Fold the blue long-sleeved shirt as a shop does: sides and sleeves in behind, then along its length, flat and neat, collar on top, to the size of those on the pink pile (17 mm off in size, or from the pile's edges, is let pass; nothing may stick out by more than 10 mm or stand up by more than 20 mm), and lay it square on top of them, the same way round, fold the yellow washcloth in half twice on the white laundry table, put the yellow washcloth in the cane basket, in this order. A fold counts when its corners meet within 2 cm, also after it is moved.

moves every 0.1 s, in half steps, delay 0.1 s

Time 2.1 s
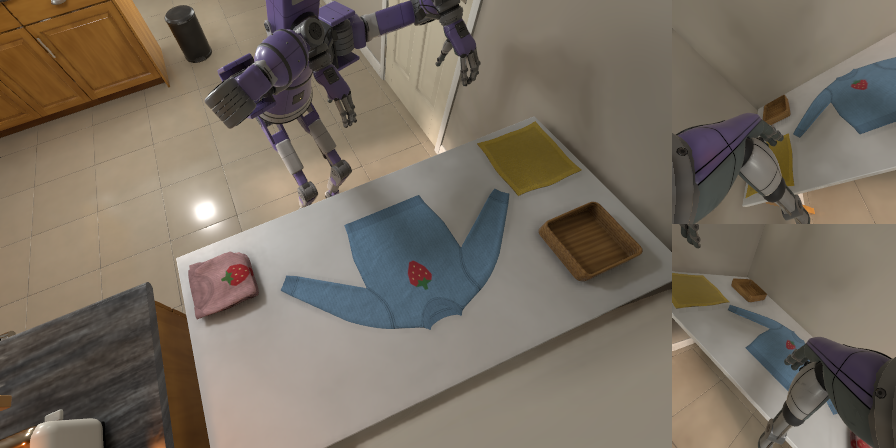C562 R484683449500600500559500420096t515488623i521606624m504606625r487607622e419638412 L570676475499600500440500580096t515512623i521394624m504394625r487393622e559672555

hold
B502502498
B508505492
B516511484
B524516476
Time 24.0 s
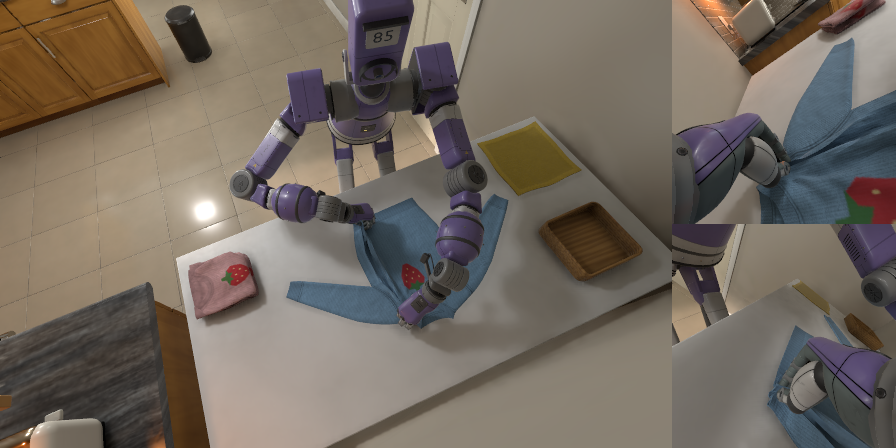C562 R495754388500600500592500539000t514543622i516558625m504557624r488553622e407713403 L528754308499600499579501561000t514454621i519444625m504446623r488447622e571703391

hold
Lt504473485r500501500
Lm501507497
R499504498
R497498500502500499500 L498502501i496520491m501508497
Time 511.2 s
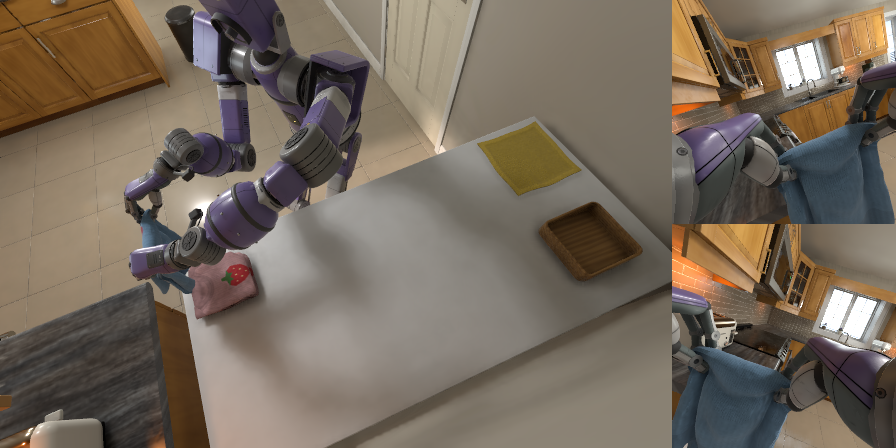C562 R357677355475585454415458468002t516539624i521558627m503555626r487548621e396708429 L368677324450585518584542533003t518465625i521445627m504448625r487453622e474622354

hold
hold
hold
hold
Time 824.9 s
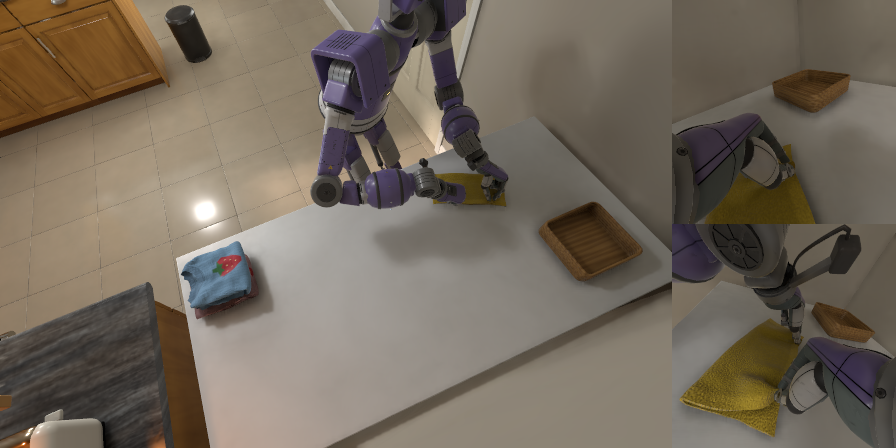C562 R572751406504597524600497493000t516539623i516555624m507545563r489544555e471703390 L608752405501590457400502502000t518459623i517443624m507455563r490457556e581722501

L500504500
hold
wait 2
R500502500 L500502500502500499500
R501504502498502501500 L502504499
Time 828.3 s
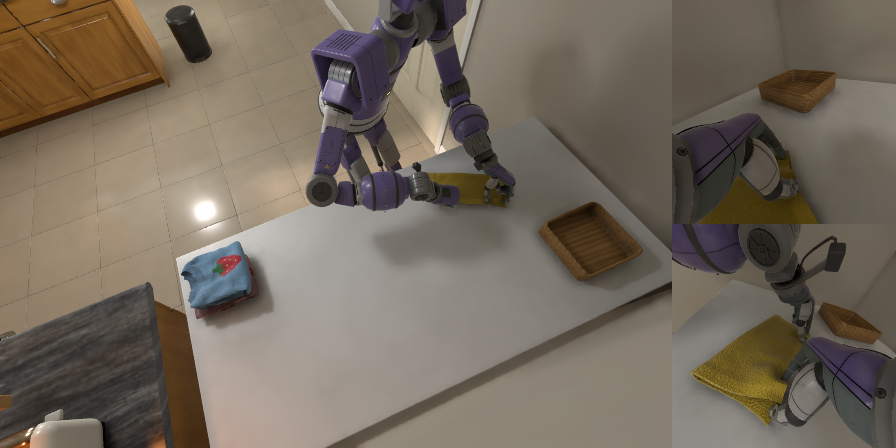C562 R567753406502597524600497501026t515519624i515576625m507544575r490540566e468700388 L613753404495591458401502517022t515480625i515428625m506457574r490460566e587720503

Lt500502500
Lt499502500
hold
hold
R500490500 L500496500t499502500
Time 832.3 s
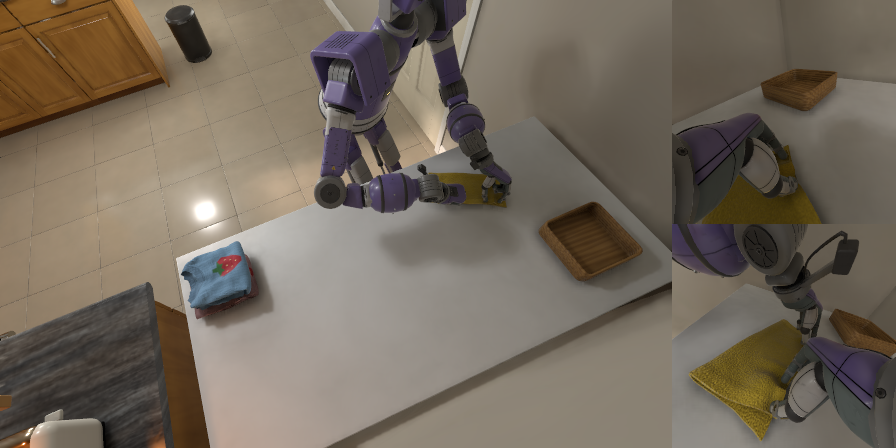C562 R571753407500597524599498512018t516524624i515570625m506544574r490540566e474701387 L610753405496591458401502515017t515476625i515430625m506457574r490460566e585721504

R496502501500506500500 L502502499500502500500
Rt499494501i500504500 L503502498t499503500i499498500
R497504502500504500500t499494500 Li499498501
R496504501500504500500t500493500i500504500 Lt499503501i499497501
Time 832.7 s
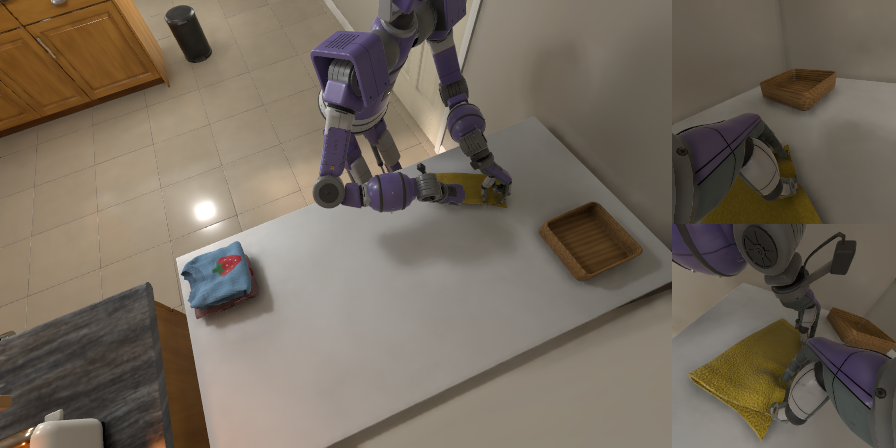C562 R571753408500597524600497509022t515521624i515573625m507544574r490540566e473701388 L610753405495591458401502515019t515478624i515429625m506457574r490460566e585721504

R496502501500504500500i500504500 L502500499500502500500t500503501i500497501
Rt500492501i500505501 L502502499t500504501i500496500
R497504502500504500500 L502502499
Rt500493500i500505500 L502502499500502500500t500504500i500497500
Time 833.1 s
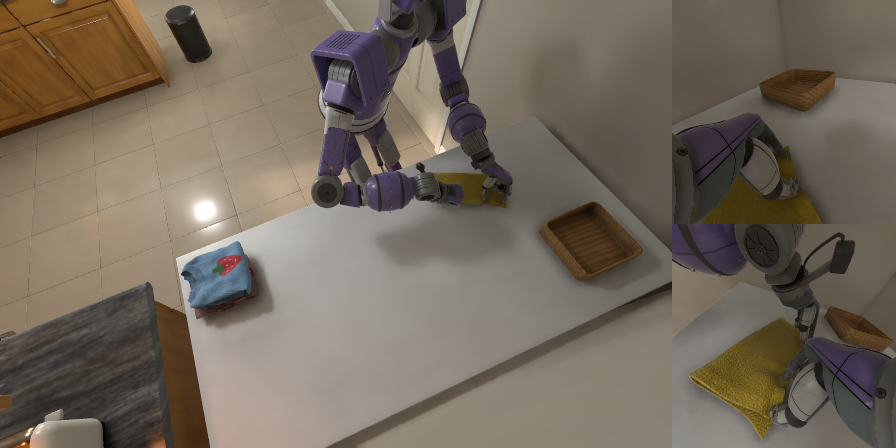C562 R570753408501597524600497506028t515517624i515576626m506544574r490540566e471701388 L611753405495591458401502516023t515479625i515426626m506457574r490460566e586720504

R496502501t500494501 L502502499t499504500i500497500
R496504501500502500500t500493500i499506499 Lt499504500i500497500
R497504502502504499500i499505500 L502502499
R497502502t500494500i499505500 L502502499t499504500
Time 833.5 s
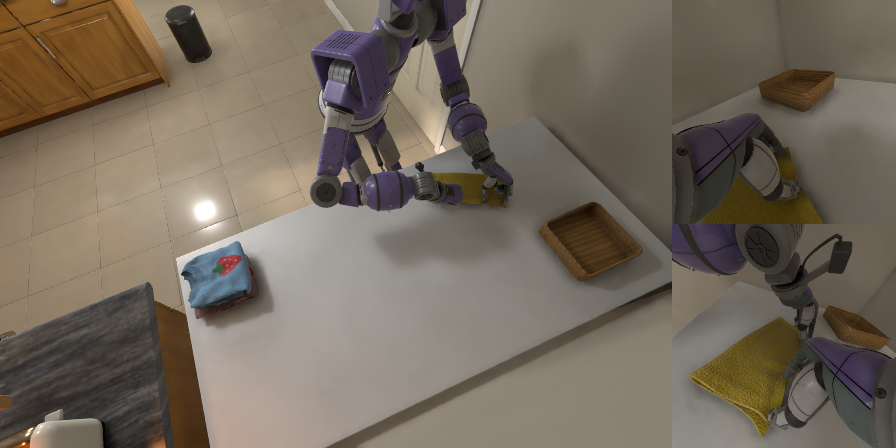C562 R570753408502597524600497504033t515514624i515580625m506544574r490540566e470701389 L611753405495591458402502517026t515481624i515424626m506457574r490460566e586720504

R497502502500502500500t500495500 L502502499502502499500
R497504502500504500500t500494500i500504500 Lt499504500i500498500
R497504502i500503500 L502502499
R494502502501502502500t500493500i500504500 Lt498504500
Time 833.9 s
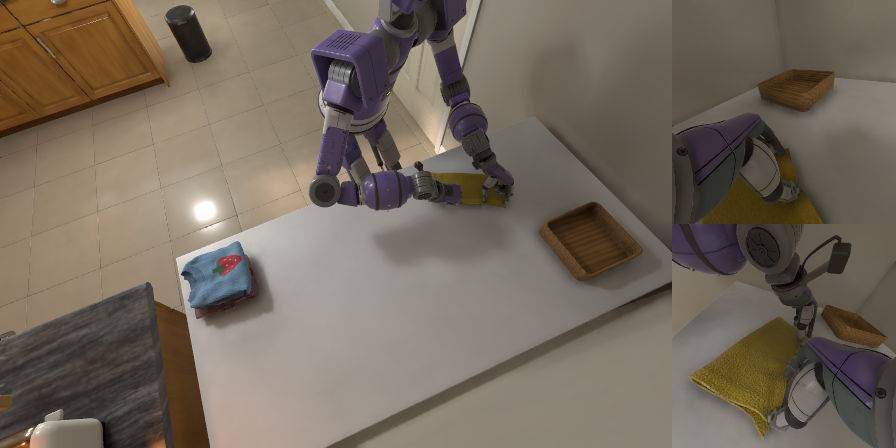C562 R569753408503597524600497502035t515513624i515582625m506544574r490540566e470701389 L612753405495591459402502518028t516483624i515423626m506457574r490460566e587720504

R496502501501502502500 L502502499499502498500
R497504502500502500500i500502500 Li499499499
Rt501500500i500499500 L499504498500500500500t498501500
R500502500t501516499i501486499m500500498r500500498 Lt499496500i500504500
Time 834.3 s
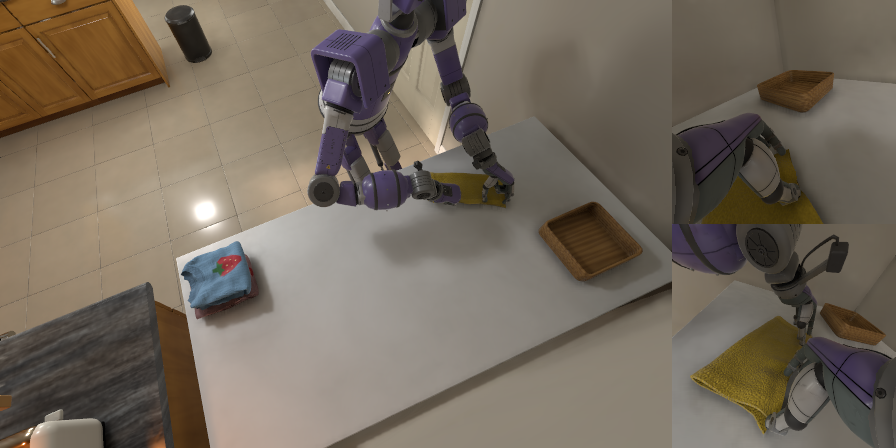C562 R568753408503597524600497500042t515507624i515585625m506544574r490540566e469701389 L612753404495591458402503519030t515485624i515422625m506457574r490460566e587720504

Rt502530496i503472496m500500497r500500497 L500502500t500489499i501511499m500500498r500500498
Rt502539491i504463491m500500497 Lt501482497i502517497m500500497r500500497
Rt502525493i503474493m500500497r500500497 Lt501482497i502516497m500500497
Rt500508499i500492499m500500497r500500497 Lt500489498i501508499m500500497r500500497
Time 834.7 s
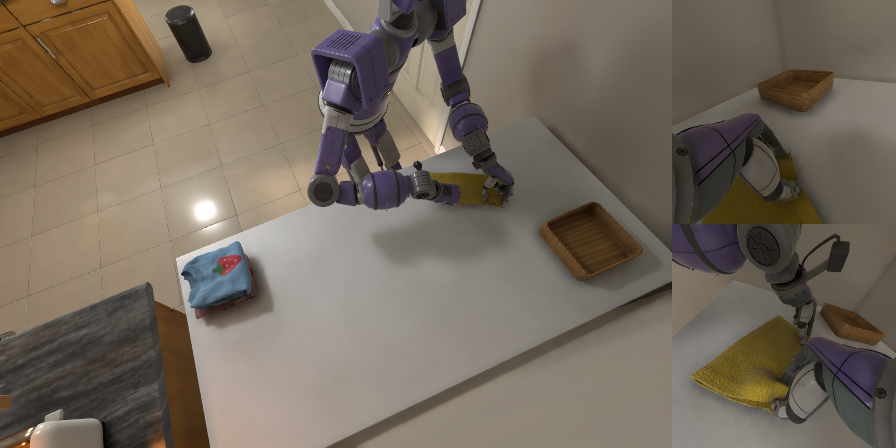C562 R568753408503597524600497500000t516538620i517558621m507544571r490540563e469701389 L612753404494591458402502519010t516472623i516437623m506457571r490460563e587720504

Rt500499501i500499501m500500497 Lt499497500i500500501m500500497r500500497
Rt499497502i499501501m500500497r500500497 Lt499500501i499497502m500500497
Ri500501501m500500497 Lm500500497r500499497
Rt499497502i499502502m500500497r500501498 Lt499501501i499498501m500499498
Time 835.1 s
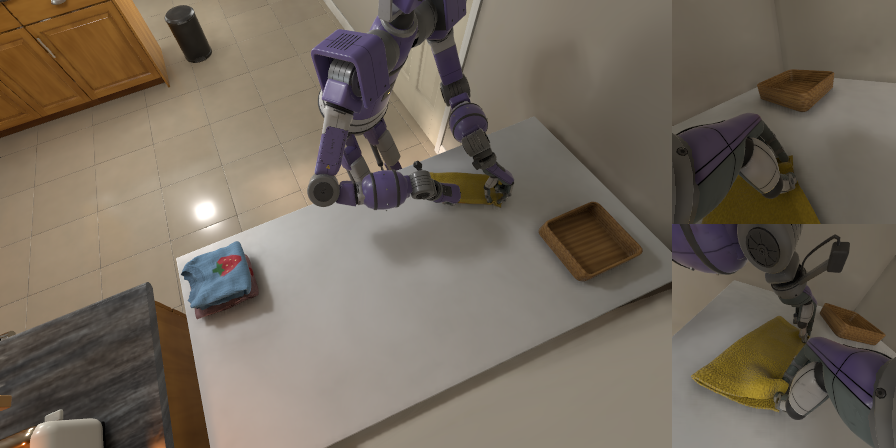C562 R568753408503597524600497500001t516535622i516559623m507544567r490540560e469701389 L612753404495591458402503518009t516471623i516437624m506457568r490460561e587720504

Ri499502501m500501498 Lm500499500r500499500
Rt500498501i499502501m500500501r500501500 Lm500500502r500500502
Rm500500503r500500502 Lm500500503r500500503
Ri500502501m500500502r500500503
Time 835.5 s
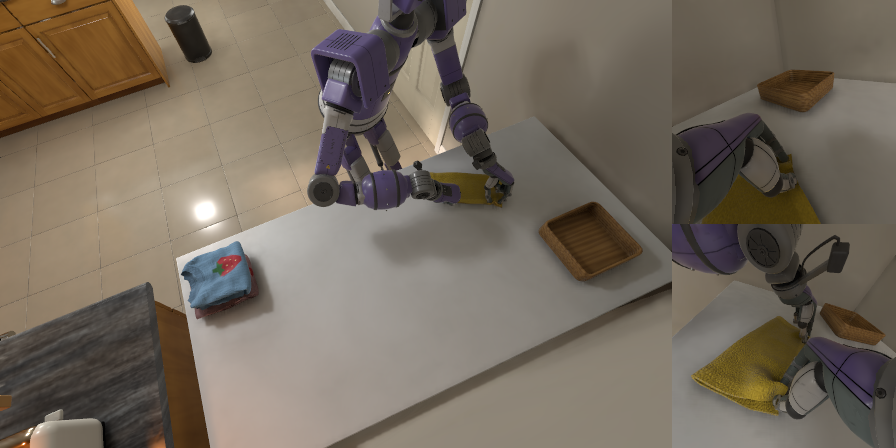C562 R568753408503597524600497501004t515533623i516560624m507544567r490541559e469701389 L612753404495591458402503518010t516471624i516436625m507456568r490459561e587720504

Rt500497501i500504501m500500502r500500503 Lt499503500i500498500m500500502r500500502
R500502500500502500500t499496501i499504501m499501503r500499504 Li500497501m500500502r500501503
Rt499490501i499511501m499501504r500499505 Lt499509501i500490501m500500502r500501504
R498502501t500487500i499514501m500501504 Lt499511501i499489501m500500502
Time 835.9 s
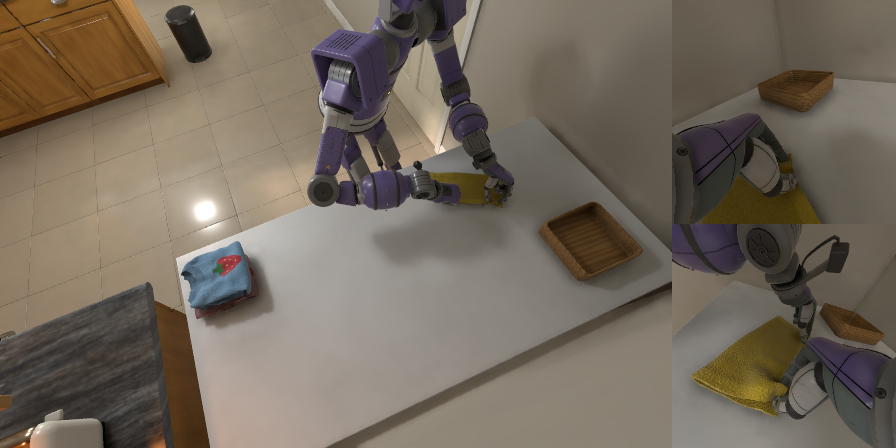C562 R568753408503597524600497500010t515529624i516564625m506544570r490540564e469701390 L612753404495591458402503518014t516473624i516432625m507456571r490460564e587720504

Rt500486500i499515501m500500502 Lt499511501i499490500m500500502
R500502500t500489500i499512500m500500502 Lt498510500i499493499m500500503
Rt500493500i500509500 Lt498508500i499495500
Rt500499500i500506500m500500501 Lt498507500i500499500
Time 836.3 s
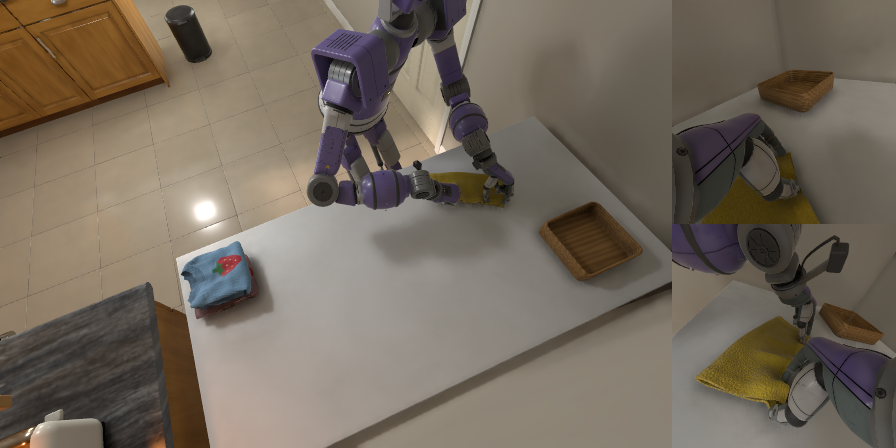C562 R568753408503597524600497500030t515516624i515577625m506545572r490540566e468701390 L612753404495591458402503518027t516482624i515422625m507456574r490460566e587720504

Ri500505500m500499502 Lt498507500
Rt500500501i500506500m500499501
R500500500t500499500 L500500500
R498500501t500497500i500505500
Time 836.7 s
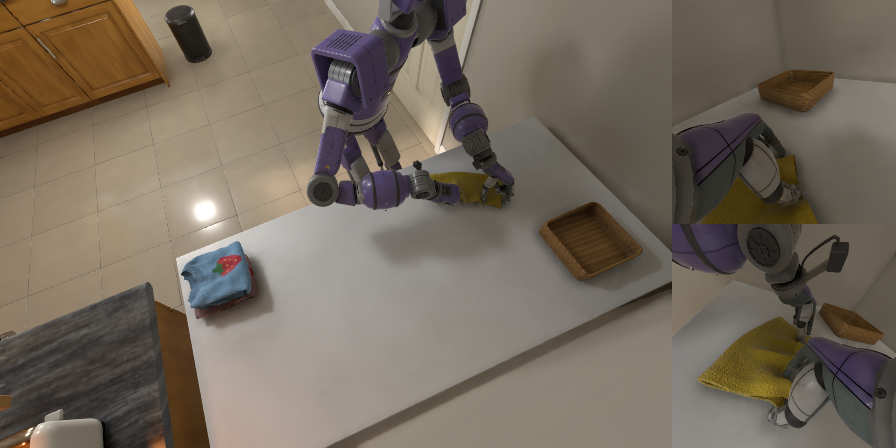C562 R568753408503597524600497500034t515515625i515583625m506544574r490540566e468701390 L612753404494591458402502518033t515488624i515422625m507456574r490460566e587720504

Lt499501500
Rt500496500i499504500 Lt499500500
Lt499499500
R499500498i499502500 Lt499500500i500499500
Ri500499500 L502496499
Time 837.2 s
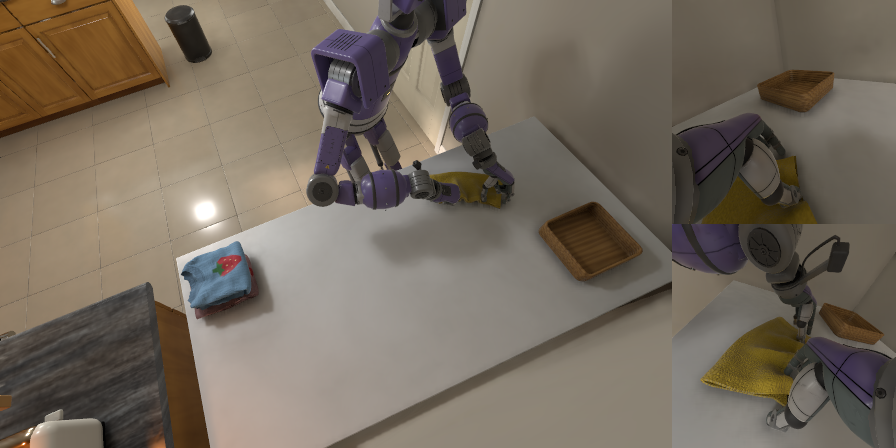C562 R568753408503597524600497500040t515511625i515587625m506544574r490540566e468701389 L612753404494591458402503518034t515488624i515422625m507456574r490460566e587720504

L502490499t499502500i500497500
Ri500498500 L500486500
R498500501i500497500 L500482500t500501500
L500482500t500499500
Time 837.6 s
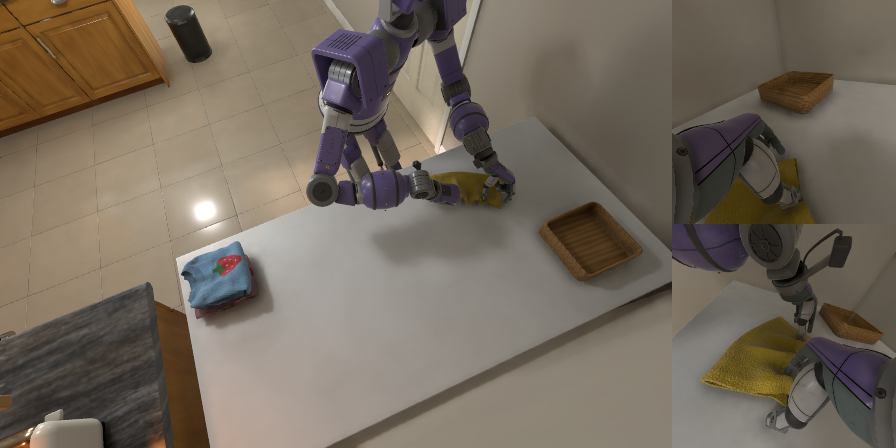C562 R568753408503597524600497500040t515510624i515587625m506544574r490540566e468701389 L612750404495591458402503519036t514489624i515419625m507456574r490460566e587720504

Rt500498500i501499501 L500482500t501499500
R500496500 L500482500
R498490501t500497500i501502500 L500482500
R500484500t500497500i500503500 L500484500
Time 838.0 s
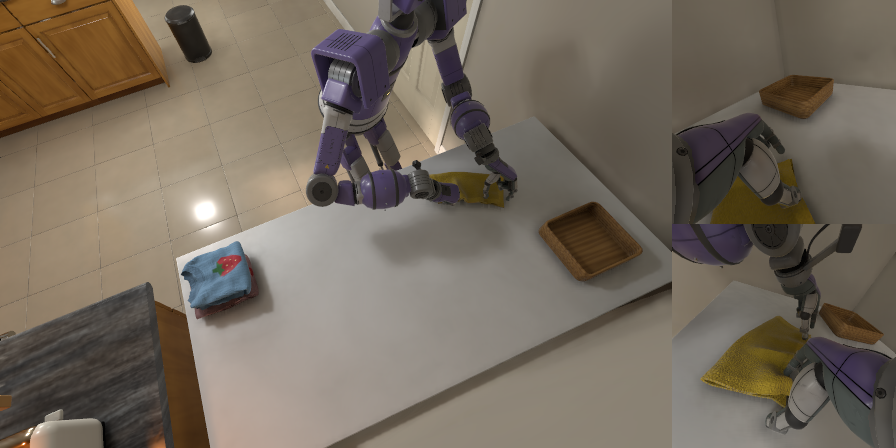C562 R567752408503597524600497500042t515508625i515586626m506544574r490540566e468701389 L612746404495591458402503519036t515488624i515419625m507456574r490460566e588719503

R500480500 L500486500
R500476500 L500488500
R500474500 L500490500
R500474500i500499500 L500492500
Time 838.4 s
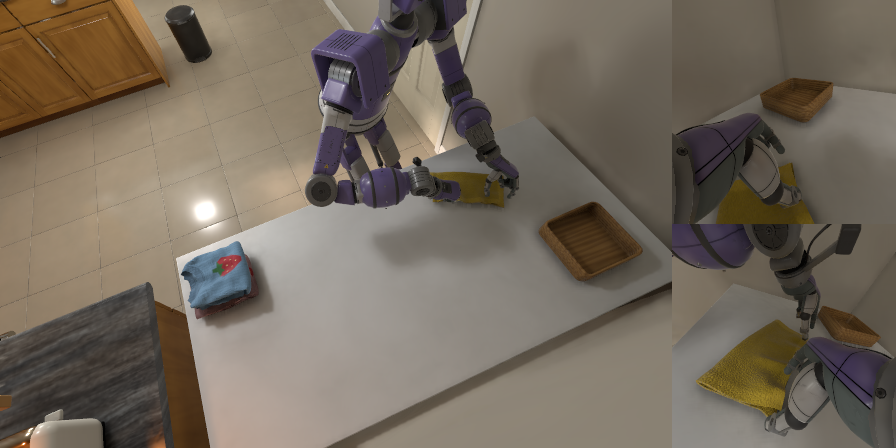C562 R567747408503597524600497500045t515506625i515588626m506544574r490540566e468699388 L612743404495591458402503518036t515488624i515419625m507456574r490460566e588719503

R500476500 L500496500
R500482500 L500496500
R500486500
hold
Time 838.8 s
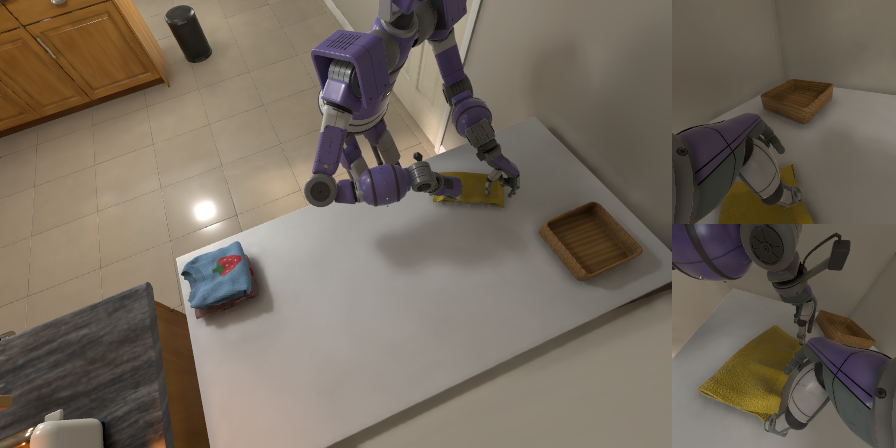C562 R567742408503597524600497500045t515506625i515588626m506544574r490540566e468698387 L612742405495591458402503518036t515488624i515419625m507456574r490460566e588719503

hold
hold
Rt500503500i500497500 Lt500499500i500501500
Rt500507500i500494500m500500499r500500499 L500500500498498501500t500492500i501508500m500500499r500500499
Rt500501500i500500499m500500501r499500500 L503500500t500498500i500502500m499500500r500500501
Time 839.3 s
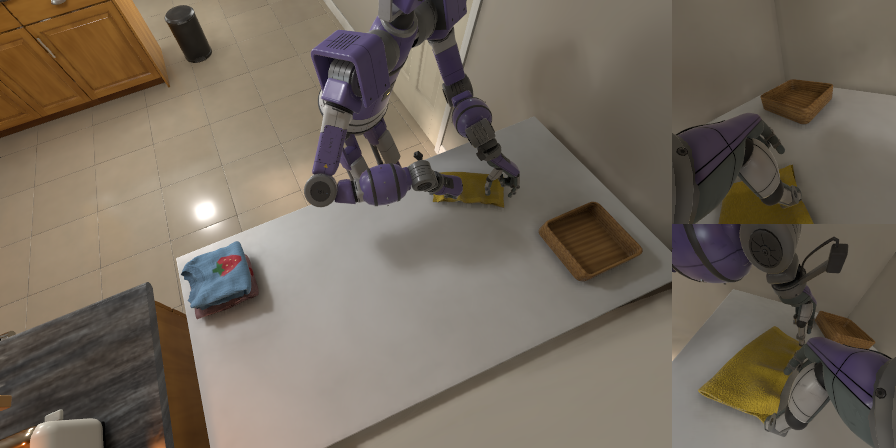C562 R567742408503597524600497500041t515508625i515585626m506544574r490540566e468698387 L612742404495591458402502518033t515487624i515421625m507456574r490460566e588719503

Rt500503500i500497500m500500501r500500501 L501502502499498498500t500495500i500504500r500500501
R502502499500498500500t500503500i500496500m500500501r500500501 L501502502t500496500i500504500r500500501
L501502502500498500500t501486498i501515498m500500497r500500497
R499502498t500504500i500495500 Lt500497500i500503500m501500500r500500499
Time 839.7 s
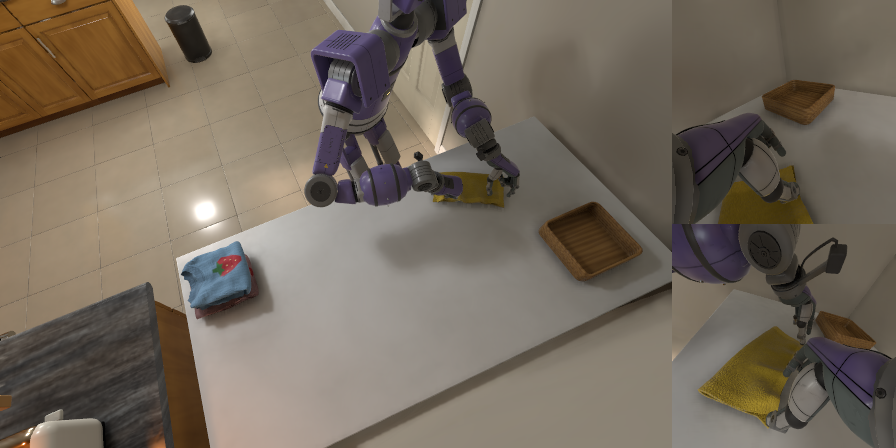C562 R568742408503597524600497501034t515512625i515580626m506544575r490540566e468698386 L613742405496590458401503516017t516476624i516432625m506456573r490460565e588719503

R499504498t500503500i500495500 L500504500500498500500t500496500i500504500
Rt500504500i499495500 L500504500500498500500t500488497i501512497m500500499r500500499
R500504500t500506500i499495500 L501504502t500498500i500502500m500500501r500500501
R500504500t500504500i500495500 L501504502500498500500t500496499i500504499m499500500r500500501
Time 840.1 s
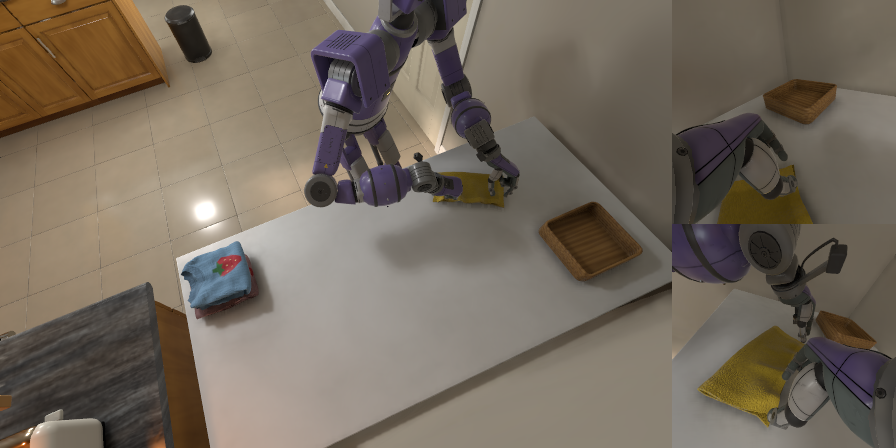C562 R567743408503597524600497500026t515518625i515574626m506544575r490540566e468698387 L613743405496590457401503515009t515471623i516437624m506457573r490460565e587719503

R500504500t500504500i500494500 L501504502t501492498i501508498m500500498r500499498
R500504500t500504500i500495500 L500504500500498500500t500501501i499499501m500500501r500500501
R500506500500498500500t500504500i500494500 L501506502500498500500t500495499i500504499m500500499r500500499
R500506500t500505500i500495500 L501506502500498500500t499506502i499494502m500500502r500501502
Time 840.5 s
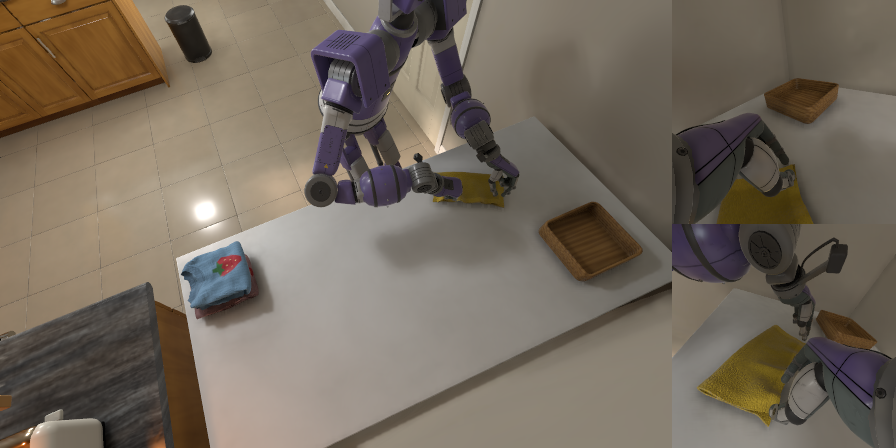C562 R567744408502597524600497501020t515521625i515569626m506544575r490540566e468698387 L613744405497590457401503514006t516468623i516439624m506457573r490460565e587720503

R500504500t500505500i500494500 L501506502500498500500t500500501i500500501e506498501
R500504500t500505500 L500504500t501490497i502510497m500500499r500500499
R500506500t500505500i500494500 L500504500500498500500t500498501i500501501m500500501r500499500
R500506500t500505500 L500506500t499498501i499501501
